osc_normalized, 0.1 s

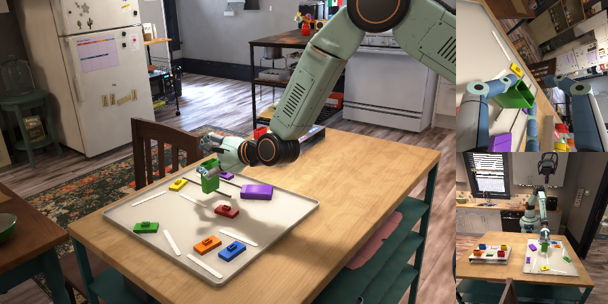R 672 183 141, 94 -1 -35, 16 -86 48, 56, tips 0 -37 147, 28 16 146, -33 19 147. Base. Camera -38 828 574, 64 -65 -40, -73 -68 -6

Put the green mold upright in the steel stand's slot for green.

[0.000, 0.000, 0.000, 0.000, 0.000, 0.000, 0.27, 0.000, 0.000, 0.000, 0.000, 0.000, 0.000, 0.000, 0.000, 0.000, 0.000, 0.000, 0.000]
